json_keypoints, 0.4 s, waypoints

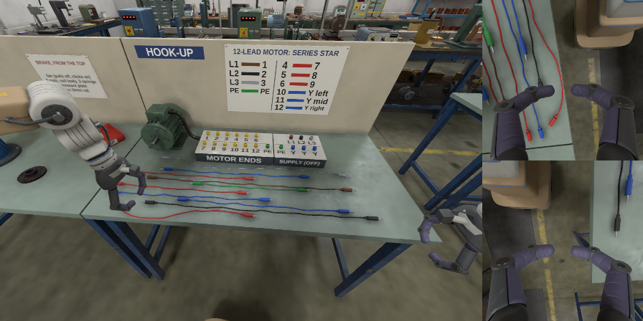R 380 -379 117, 0 21 -98, 100 0 0, 22, tips 0 -19 130, 0 19 130. L 377 379 118, 0 -21 -98, -100 0 0, 22, tips 0 20 130, 0 -19 130. Base. Head 11 42. Camera 100 16 586, 73 14 -67, 19 -98 0
{"right": {"points": [380.2, -404.2, 234.7, 359.2, -379.4, 117.3, 401.0, -379.3, 117.3], "thumb": [0.0, -19.5, 130.2], "index": [0.0, 18.9, 130.3]}, "left": {"points": [377.1, 404.2, 235.5, 356.3, 379.1, 118.2, 398.1, 379.1, 118.2], "thumb": [0.0, 19.6, 129.9], "index": [0.0, -18.8, 130.3]}, "base": [0.0, 0.0, 0.000], "head": [0.194, 0.737]}

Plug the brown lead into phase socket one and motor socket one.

{"right": {"points": [380.3, -403.8, 234.8, 359.3, -379.1, 117.3, 401.1, -379.0, 117.3], "thumb": [0.0, -19.7, 129.5], "index": [0.0, 18.6, 130.4]}, "left": {"points": [377.1, 404.3, 235.5, 356.2, 379.1, 118.2, 398.2, 379.1, 118.2], "thumb": [0.0, 19.7, 129.9], "index": [0.0, -19.1, 130.1]}, "base": [65.5, 11.2, 0.029]}
